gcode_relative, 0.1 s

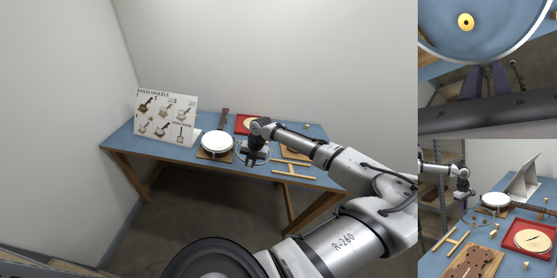R 699 -150 59, -2 0 -100, -30 -96 1, 17. Base. Camera 254 8 599, 75 7 -66, 9 -100 0

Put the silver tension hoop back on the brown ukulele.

G91 G1 X2.1 Y5.5 Z16.0 A-0.3 B-0.5 C0.8 S0.0
